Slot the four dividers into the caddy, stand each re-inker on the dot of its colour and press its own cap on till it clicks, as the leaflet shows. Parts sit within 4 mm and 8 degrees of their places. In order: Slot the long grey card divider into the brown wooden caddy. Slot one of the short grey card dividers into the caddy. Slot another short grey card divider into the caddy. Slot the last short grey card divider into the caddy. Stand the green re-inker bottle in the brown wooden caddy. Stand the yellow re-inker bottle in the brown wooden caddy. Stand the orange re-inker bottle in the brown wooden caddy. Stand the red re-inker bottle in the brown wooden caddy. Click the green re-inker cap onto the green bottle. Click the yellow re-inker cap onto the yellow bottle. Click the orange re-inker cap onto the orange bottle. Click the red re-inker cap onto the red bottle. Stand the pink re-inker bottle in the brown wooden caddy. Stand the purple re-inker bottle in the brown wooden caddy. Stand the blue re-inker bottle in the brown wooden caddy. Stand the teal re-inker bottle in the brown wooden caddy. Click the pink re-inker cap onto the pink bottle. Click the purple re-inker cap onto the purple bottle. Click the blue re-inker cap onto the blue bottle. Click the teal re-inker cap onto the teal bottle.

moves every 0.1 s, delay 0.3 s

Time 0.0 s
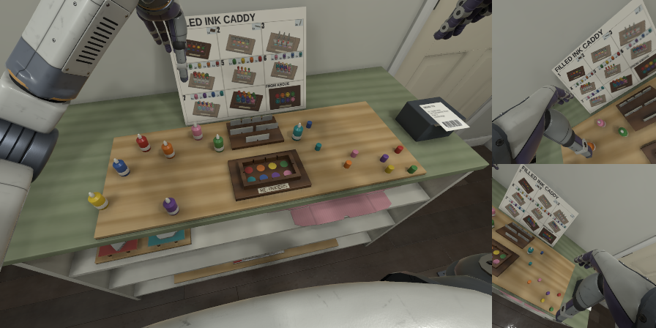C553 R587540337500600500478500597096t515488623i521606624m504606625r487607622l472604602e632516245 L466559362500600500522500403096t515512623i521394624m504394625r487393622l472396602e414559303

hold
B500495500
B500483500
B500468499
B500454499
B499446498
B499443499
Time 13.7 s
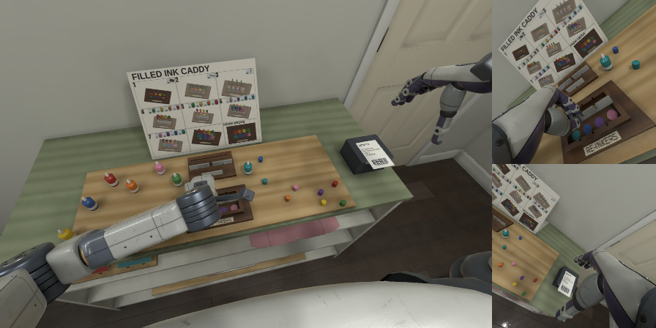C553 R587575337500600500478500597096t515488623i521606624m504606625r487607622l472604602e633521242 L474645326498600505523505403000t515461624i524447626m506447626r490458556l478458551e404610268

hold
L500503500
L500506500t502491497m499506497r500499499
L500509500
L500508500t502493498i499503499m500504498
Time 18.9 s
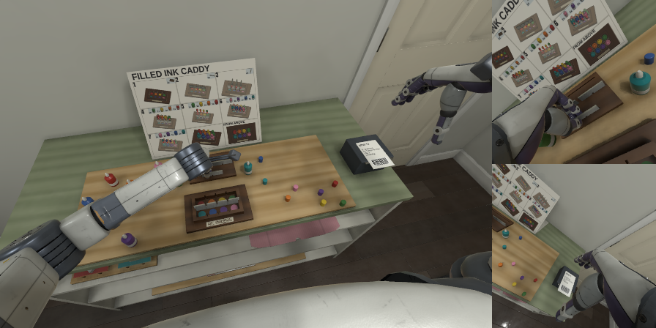C553 R587575337500600500478500597096t515488623i521606624m504606625r487607622l472604602e633521242 L467651355500600500523500403001t515463625i524448626m506447626r490460566l478460559e408605277

L500489500t501491498m499505499r500500497l501500498
Li499507498l501500498
Lr500500497l500500498
Lr500500497l500500498
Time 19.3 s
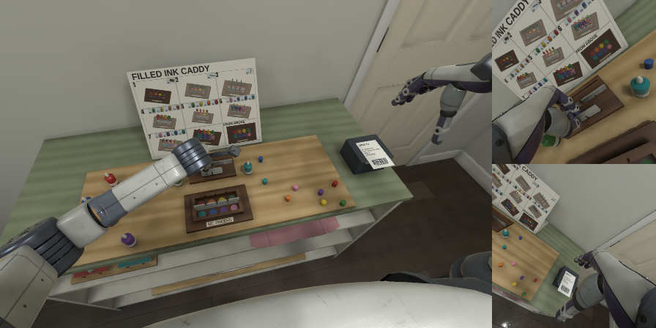C553 R587575337500600500478500597096t515488623i521606624m504606625r487607622l472604602e633521242 L467646355500600500523500403000t515461624i523447626m507446625r490460563l479460557e407604278

hold
L500494499i499505498r500499498l500499498
L501484499500501500500e496492505
L502481498500505500500
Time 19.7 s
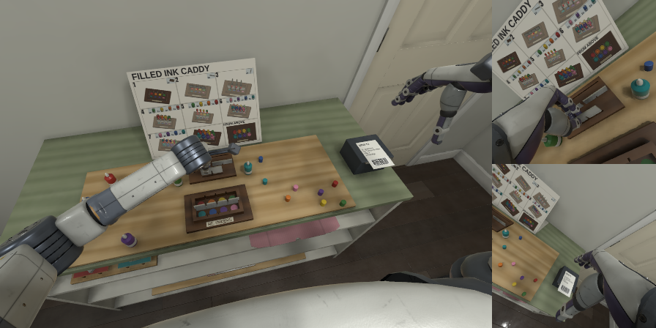C553 R587575337500600500478500597096t515488623i521606624m504606625r487607622l472604602e633521241 L467645355500600500523500403000t515462625i524448626m506447625r490460560l479460554e407604278

L505487494500512500500r499499499l500499499
L507494491500517500500
L507497490500520500500
L507500491500520500500m500505497r500499499
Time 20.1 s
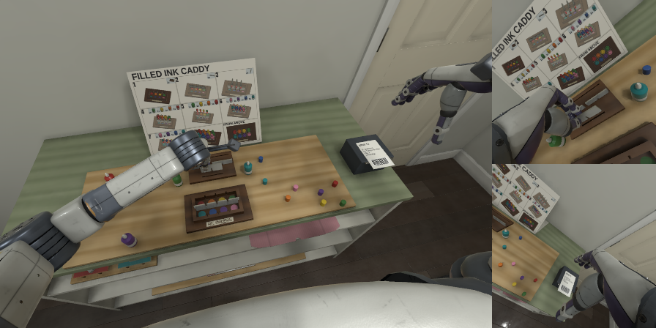C553 R587575337500600500478500597096t515488623i521606624m504606625r487607622l472604602e633521242 L467640355500600500520500402000t515462625i524448626m506447625r490459558l479459552e406601280

L508500491500519500500
L509500491500519499500
L508500491500519499500
L507500490500520500500
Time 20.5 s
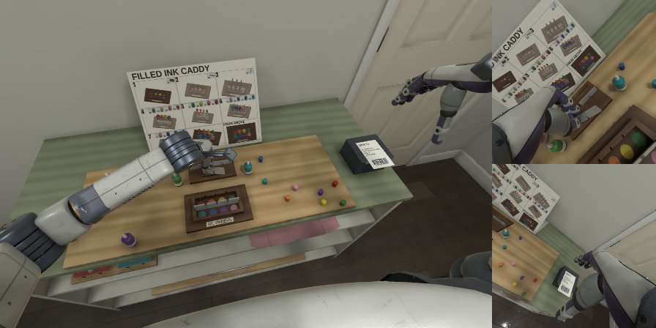C553 R587575337500600500478500597096t515488623i521606624m504606625r487607622l472604602e633521242 L470638351500600500495500400000t515462625i524448626m506447625r490459557l478459552e401599278

L507500490500520500500
L508500491500520500500e491490500
L508500491500519500500
L508500491499519500500
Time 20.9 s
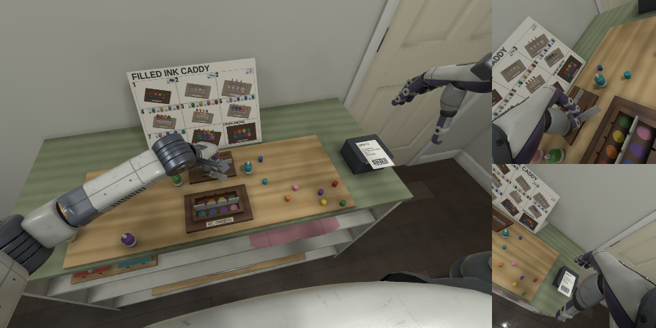C553 R587575337500600500478500597096t515488623i521606624m504606625r487607622l472604602e633521242 L473639347500600500468500405000t515462625i524448626m507447625r490458556l478459551e397598276

L508500491499519499500
L508500491500520499500
L507500490500520500500
L507500491500519500500
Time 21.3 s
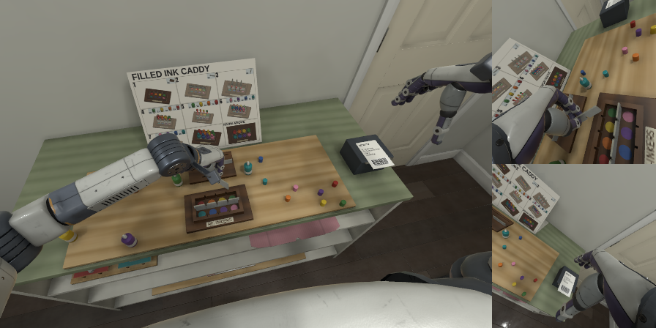C553 R587575337500600500478500597096t515488623i521606624m504606625r487607622l472604602e633521242 L476639344499600500444500417000t515462625i524448626m507447625r490458556l478459551e394594277

L508500491500519500500
L508500490500520500500t502490497r500499499
L508499490500520500500
L508500491499519500500
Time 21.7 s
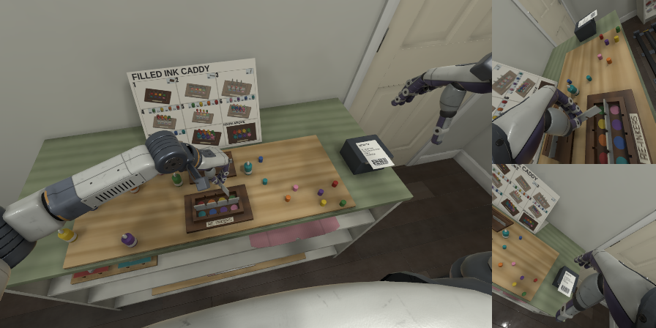C553 R587575337500600500478500597096t515488623i521606624m504606625r487607622l472604602e634521242 L480639340500600500423500436000t515462625i524448626m507447625r490458556l478459551e393591278

L508501491499519500500
L507501492500517500500
L505502494500513499500
L503502496500508499500
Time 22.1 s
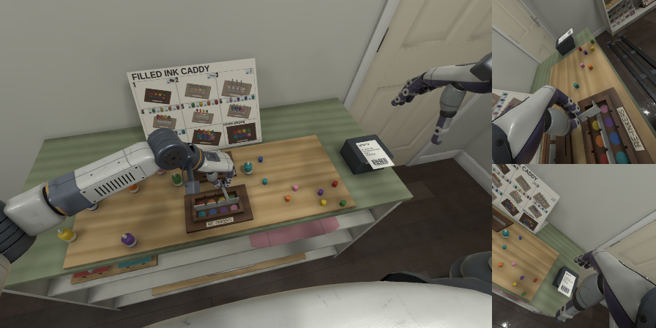C553 R587575337500600500478500597096t515488623i521606624m504606625r487607622l472604602e633521242 L483639336500600500409500459000t515461625i524448626m507447625r490457556l478459551e394590280

hold
hold
hold
hold
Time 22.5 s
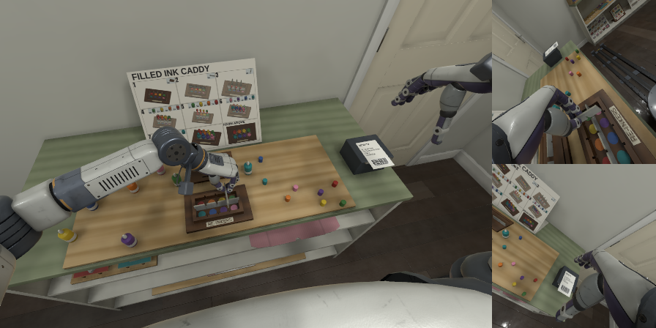C553 R587576337500600500478500597096t515488623i521606624m504606625r487607622l472604602e633521242 L485639333501600500403501477000t515461625i524448626m507447625r490457556l478459551e396590281

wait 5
L500500499
L500501499501500499500
L499501499502499498500e496499498
L499501499
L499500499501499498500
